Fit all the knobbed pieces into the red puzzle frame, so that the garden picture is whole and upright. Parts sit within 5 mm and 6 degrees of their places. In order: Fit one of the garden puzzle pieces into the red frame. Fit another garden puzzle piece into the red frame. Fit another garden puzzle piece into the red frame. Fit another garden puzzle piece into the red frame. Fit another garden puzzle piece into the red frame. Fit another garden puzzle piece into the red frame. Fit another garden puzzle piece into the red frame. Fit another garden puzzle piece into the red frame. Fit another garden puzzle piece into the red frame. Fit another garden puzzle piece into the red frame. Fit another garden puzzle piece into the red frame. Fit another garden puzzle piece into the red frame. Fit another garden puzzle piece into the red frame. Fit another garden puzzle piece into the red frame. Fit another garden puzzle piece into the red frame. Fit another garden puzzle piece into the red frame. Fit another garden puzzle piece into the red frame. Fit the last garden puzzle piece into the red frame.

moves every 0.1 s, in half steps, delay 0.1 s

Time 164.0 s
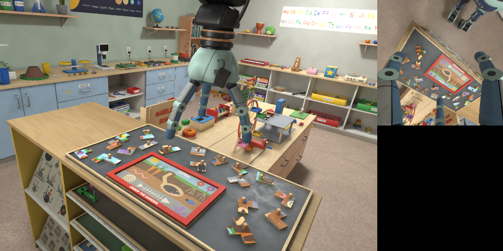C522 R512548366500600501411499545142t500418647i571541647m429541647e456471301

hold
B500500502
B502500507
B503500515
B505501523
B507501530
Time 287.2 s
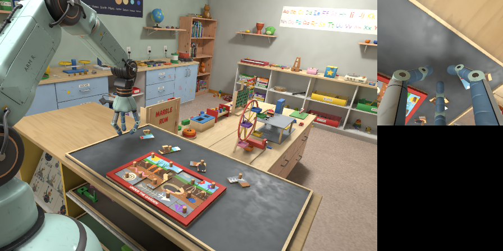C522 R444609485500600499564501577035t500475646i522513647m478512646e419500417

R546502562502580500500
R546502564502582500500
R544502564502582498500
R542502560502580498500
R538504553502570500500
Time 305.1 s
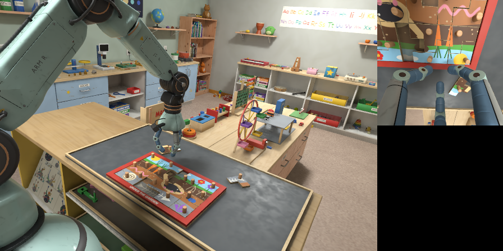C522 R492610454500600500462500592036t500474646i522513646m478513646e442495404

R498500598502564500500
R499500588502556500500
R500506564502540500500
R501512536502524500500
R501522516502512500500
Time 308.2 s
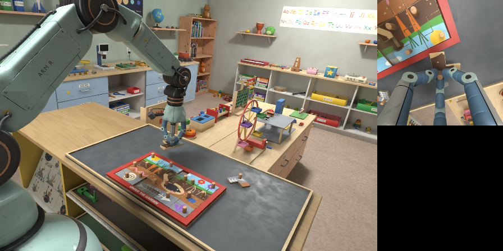C522 R494608463500600501502499600007t500488645i510506645m491505645e444500409

R522502397498478500500
R520500397498478500500
R518500405498478502500
R517502415500482502500
R512510436500486500500
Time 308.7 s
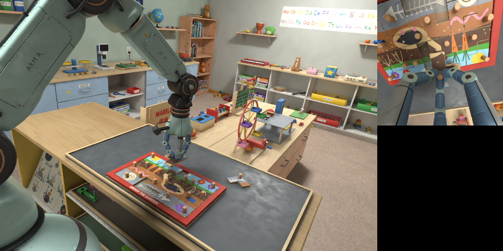C522 R499608436499600501481499598007t500488645i510506645m491505645e445491397

R507518462498492500500
R503532486
R500540498
R500528500
hold
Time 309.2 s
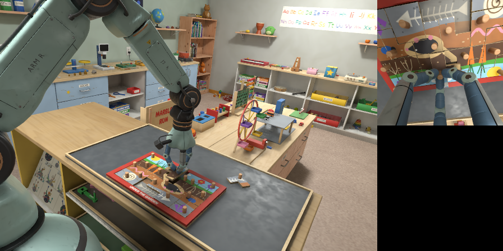C522 R501615428499600500476499597007t500488645i510506645m491505645e448492395

R500500500500500498500
hold
hold
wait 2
R502500502500498500500
R504502502498496502500
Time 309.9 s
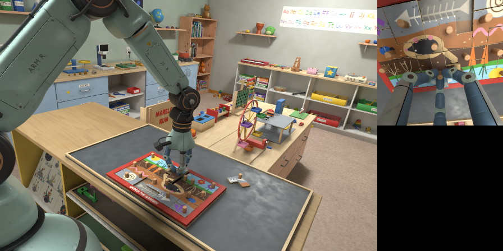C522 R501616428500600500476500597007t500488645i510506645m491505645e449492395

R504504502496496502500
R504506502
R500508502
R500508500
R500510500
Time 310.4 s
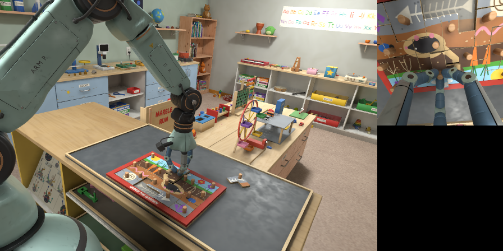C522 R502617429499600499474501597007t500488645i510506645m491505645e450493396

R500512500
R500510500
R500506500
hold
hold
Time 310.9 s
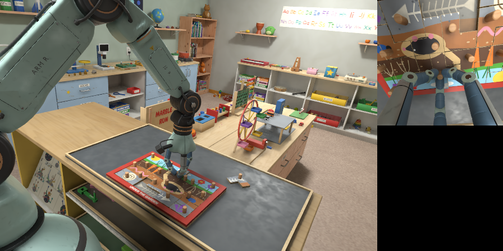C522 R501619429499600499474501597007t500488645i510506645m491505644e451494397

hold
R500500500t500507497i492495495m508496495
Rt500502499i497498499m503499499
Rt500499500i501501500m499501500
Rt500497500i503502500m497501500
R500498500t500495500i505503500m495503500
R500494500t500488501i510506501m489506501
